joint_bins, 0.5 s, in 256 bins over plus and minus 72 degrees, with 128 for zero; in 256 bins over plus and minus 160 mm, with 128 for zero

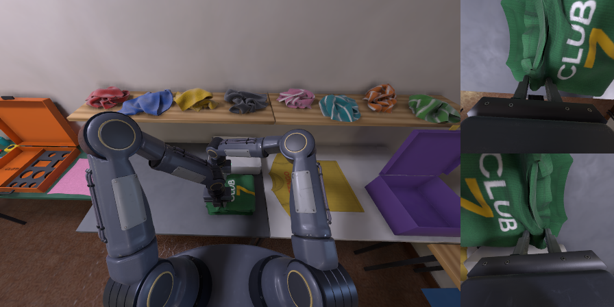R joints -8 69 38 79 -61 69 -114, 494 49 93, 0 -4 -100, 0 100 -4, 32. L joints -10 43 18 121 -52 37 72, 349 49 92, 0 -4 -100, 0 -100 4, 34. Torso joints 519. Base. Head 0 48. Camera 52 1 772, 67 0 -74, 0 -100 0

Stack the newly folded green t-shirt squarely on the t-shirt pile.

123 131 126 124 128 131 129 121 134 126 128 131 128 123 124 121 128 128 128 128 128 128
